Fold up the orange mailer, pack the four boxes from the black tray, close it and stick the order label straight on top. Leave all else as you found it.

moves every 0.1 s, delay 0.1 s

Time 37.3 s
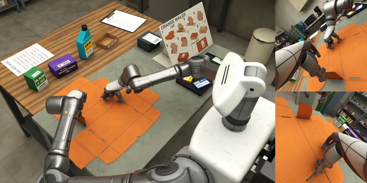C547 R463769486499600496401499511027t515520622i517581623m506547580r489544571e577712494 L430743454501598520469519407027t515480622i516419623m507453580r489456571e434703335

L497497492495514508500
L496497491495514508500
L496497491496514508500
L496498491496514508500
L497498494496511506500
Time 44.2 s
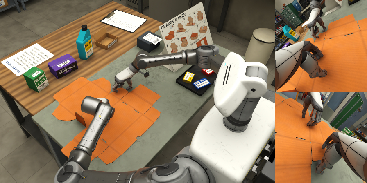C547 R475769506487599495407487465030t514518622i516581624m506547580r489544571e586702501 L456767460503600500489500401051t513483634i524416636m506417635r489415631e443716348

Rt501506501 Li501501500
R498499496t501507501 Lt502491500
R498495496499500501500t501508500 Lm500494503
R498490495499501503500t502510499
R497485495499501503500 Lt502490499m500493502
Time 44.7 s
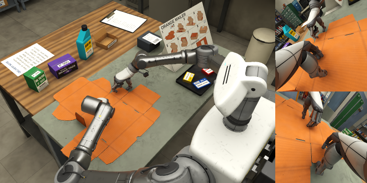C547 R475768506487599495408486464033t514515624i516581624m506547580r489544571e586701501 L456767460502600500489500401050t513484634i525416636m507417635r489415631e443716348

R495482493498500503500t502512498
R492480491498500503500t502513498
R489479487498500504500t503514497 Lt502490499
R486480483498501504500t503516497 Lm500493503
R482485479t503518497 Lt502489499i499500500
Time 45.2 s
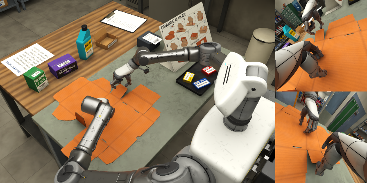C547 R473758503482598493409481464034t514514623i516581624m506547580r489544571e588699502 L456767460502600500489500401050t513483634i525416636m507417635r489415631e443716348

R479492476t503517498
R476501474t503516499 Li499501500
R476508475t501508502e482507494 Li500501500
R479512478499500501500t500500503e483508494 Lm499494503
R481512480t499495503
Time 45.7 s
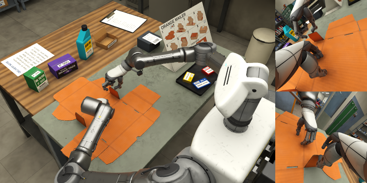C547 R463753491481598493409479465014t517533619i516581624m506547580r489544571e581698501 L456767459503600501489501401049t513482634i524417636m507415635r489415631e443716347

R484514482501500499500t499494502 Lm499494503
R486517485502500497500t499493502 Lm499494503
R489519488502500496500t499493501
R492519492501500497500t499494501
R495512496t499495500
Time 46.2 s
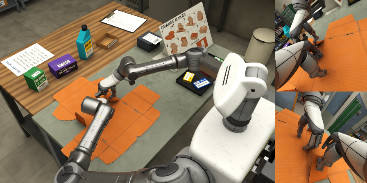C547 R455761482484599494408483465023t515525622i516581624m506547580r489544571e572703497 L456767460503600501489501401049t513482634i524417636m507416635r489415631e443716347

Rt499496500 Lt502490500
Lm499495503
Rt500498500
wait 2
R500501501
R500502501
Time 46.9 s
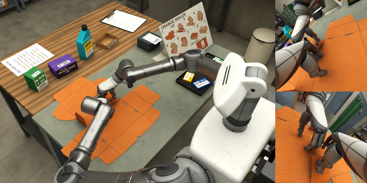C547 R454764481485599494408484465029t514519622i516581624m506547580r489544571e570704496 L456766460503600500489501401049t513482634i524417636m506416635r489415631e443716348

R500502501t500501500
R500501501
Lt502490499
hold
hold
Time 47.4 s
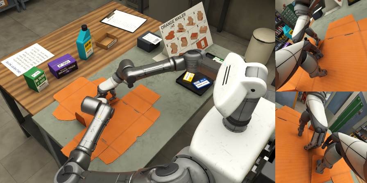C547 R454764482485599494408484465028t515519622i516581624m506547580r489544571e570704496 L456766460503600500489501401049t513482634i524417636m506416635r489415631e443716348

R498507499501500498500
R497512498t500501500
R498512498
R499509500
hold
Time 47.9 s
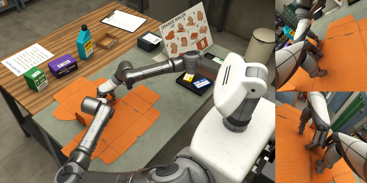C547 R453767481487599495408486465028t515520621i516581624m506547580r489544571e568705495 L456766460502600501489501401049t513482634i524417636m506416635r489415631e443716347

hold
Rt500501502
R500504500 Lm500495502
R504490505498500503500t500501503 Lt502490499
R509473510497500505500
R512462513498500506500
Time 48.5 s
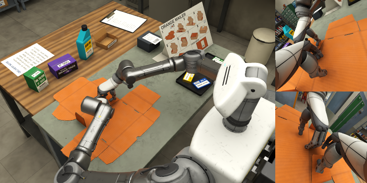C547 R455764482485599494408484465027t515521623i516581624m506547580r489544571e570705495 L456767460503600500489501401049t513482634i524417636m507416635r489415631e443716348

R513460514498500505500e520480513
R513462516t500500499e517477512
R516465514499501501500e518479511
R526482499497506499500
R537497483495512497500
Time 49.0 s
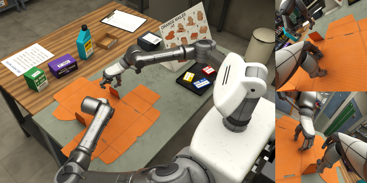C547 R463743489479597492408477467027t515521623i516581624m506547580r489544571e581694502 L456767460503600500489501401049t513482634i524417636m507416635r489415631e443716347

R543505475495515496500
R543506474495515497500
R542506474495515497500
R542507474494515497500 Lm499495503
R541507472494514497500
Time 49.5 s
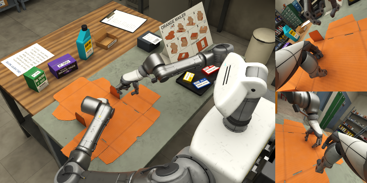C547 R486745476481598489402481496027t515521622i516581624m506547580r489544571e604701502 L456767460503600500489501401049t513482634i524417636m507416635r489415631e443716347

R538508469495514496500
R530511463496512497500
R520514457497508498500
R508516453498504498500
R499518452499502498500
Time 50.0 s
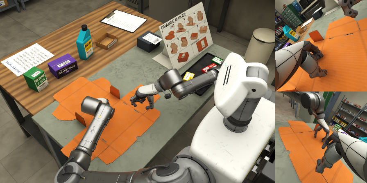C547 R503750456482597486403485518027t515521622i516581624m506547580r489544571e618716494 L456767460502600500489501401049t513482634i524417636m506416635r489415631e443716347

R495519452
R493520453
R493525460
R495529469
R497520483
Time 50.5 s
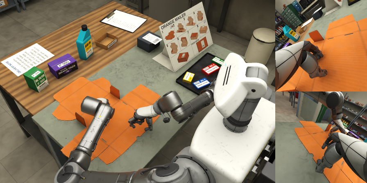C547 R501762432484598485403486519027t515521622i516581624m506547580r489544571e608737480 L456767460503600501489501401049t513482634i524417636m506416635r489415631e443716348

hold
hold
hold
hold
R499505501
R499509501
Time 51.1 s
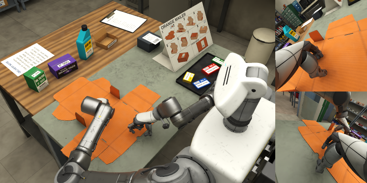C547 R500765429484598485403486519027t515521622i516581624m506547580r489544571e607741476 L456767460502600501489501401049t513482634i524417636m506416635r489415631e443716348

R499511501
R499510501
R499506501
hold
R496502503t500499500
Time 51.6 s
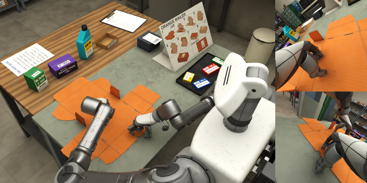C547 R500769429484598485403487519027t515521622i516581624m506547580r489544571e609742475 L456767460502600501489501401049t513482634i524417636m506416635r489415631e443716348

R493502506
R491502508 Lt502490499
R492501508e495495505 Lm500496503
R492501507t500500501e496495505
R492501507e496497503
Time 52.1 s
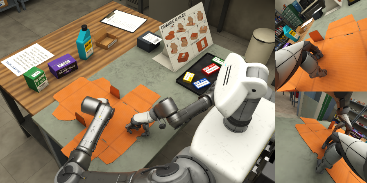C547 R497769432484598485403487519029t514519622i516581624m506547580r489544571e606741476 L456767460502600501489501401049t513482634i524417636m506416635r489415631e443716348

R494502507e498498502 Lm500496502
R497502505t501506501e500499501
R498499504t501508501e500499502
R498496504t501509501e499498503 Lm500498502
R497491504t502510500e497495505
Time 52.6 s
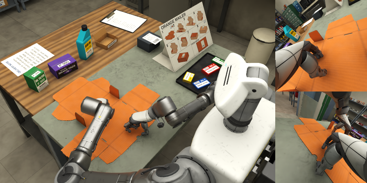C547 R496769433484598485403487519033t514514623i516581624m506547580r489544571e605740477 L456767460502600501489501401049t513481634i524417636m506414635r489415631e443716347

R496486505t502512499 Lt501492499m500499502
R494483506t502513498
R492482506t503514497 Lt501493500
R489481509t503516496 Lm501500502
R488483509t501507498 Lt501494500
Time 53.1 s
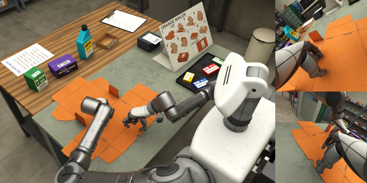C547 R493761435484598485403487519024t515524622i516581624m506547580r489544571e602737480 L455767460502600501489501401048t514480634i524417636m506414635r489415631e443716347

R493490506t499496500 Lt501495500m502501502
Rt499493501
Lt501495500m502501502
Lt501496500m502502502
R500501497
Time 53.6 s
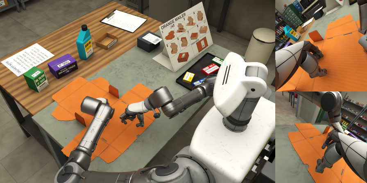C547 R491757437484598485403487519027t515521622i516581624m506547580r489544571e598734483 L455767460502600501490501401048t514480634i524417636m506414635r489415631e443716347

R502506480500499500500 L502516497
R503513463 L502517497t500497501m502502502
R502521462500499500500
R500526471500498500500 L502518496m502502502
R499523485e501511488 L502519496m501502501
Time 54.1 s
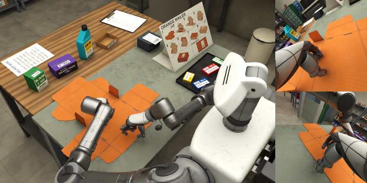C547 R492764423484598485402487517027t515521622i516581624m506547580r489544571e596741475 L455766460502600501490501401048t513480634i524417636m507416636r489415631e443716348

R499515497e502504496 L502520497t500498500
R499507501e502501499
Re501500500 L502520496t500498500
R497502503 Lt500498500m501501501
R494501505t500499501
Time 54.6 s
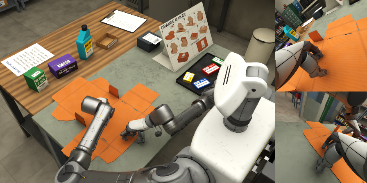C547 R492770421484598485402486516027t515521622i516581624m506547580r489544571e597744472 L455767460502600501490501401048t513481634i524417636m507416635r489415631e443716348

R493501506
R493501506 Lt500499500
R494502506
R494502505
R496502505 Lt500499501i500499500
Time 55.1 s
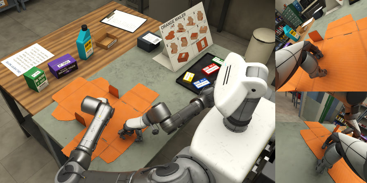C547 R489769423484598484402487516029t515519622i516581624m506547580r489544571e595743473 L455767460502600501490501401048t513481633i524417635m507416635r489415631e443716348

hold
Rt500503501 Lt500500501i501500500
hold
Rt501504501
Rt501505501 Lt500501501
Li499500500
R498503504t501506501 Lm500502501
Lt500502501
R495502506
R493502508t501507500
